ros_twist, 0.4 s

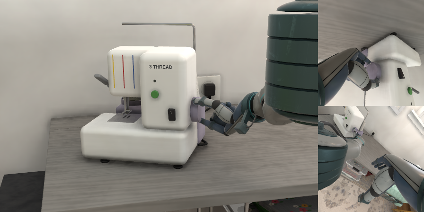R 469 135 294, 0 0 -100, 78 62 0, 93, tips 15 -10 122, 21 103 119, 4 105 123, -13 105 119, -28 101 98. L 649 604 119, 5 98 21, -55 -15 82, 25, tips 17 -17 122, 15 -83 123, 7 -32 72, -8 -28 66, -17 -30 58. Camera -373 117 435, 83 49 -26, 50 -87 -3

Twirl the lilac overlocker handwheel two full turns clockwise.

right_twist: {linear: {x: 0.000, y: -0.001, z: 0.000}, angular: {x: 0.00, y: 0.00, z: 0.00}}
right_gripper: {position: 0.093}
right_thumb: {thumb_x: 0.000, thumb_y: 0.000, thumb_z: 0.000}
right_index: {index_x: 0.000, index_y: 0.000, index_z: 0.000}
right_middle: {middle_x: 0.000, middle_y: 0.000, middle_z: 0.000}
right_ring: {ring_x: 0.000, ring_y: 0.000, ring_z: 0.000}
right_little: {little_x: 0.000, little_y: 0.000, little_z: 0.000}
left_twist: {linear: {x: 0.007, y: -0.004, z: -0.001}, angular: {x: -0.24, y: -1.90, z: 0.42}}
left_gripper: {position: 0.012}
left_thumb: {thumb_x: -0.004, thumb_y: 0.014, thumb_z: 0.008}
left_index: {index_x: -0.003, index_y: -0.020, index_z: 0.008}
left_middle: {middle_x: 0.000, middle_y: -0.002, middle_z: -0.004}
left_ring: {ring_x: 0.000, ring_y: -0.002, ring_z: -0.005}
left_little: {little_x: 0.000, little_y: 0.000, little_z: 0.000}
